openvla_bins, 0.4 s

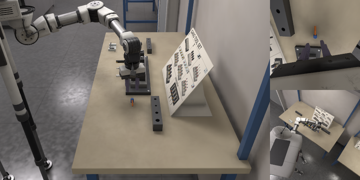R -13 -8 1180, 0 81 58, -96 16 -23, 36. Base. Camera 1610, 0 -82 -57

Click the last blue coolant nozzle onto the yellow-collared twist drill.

128 147 135 128 162 151 83 128 128 128
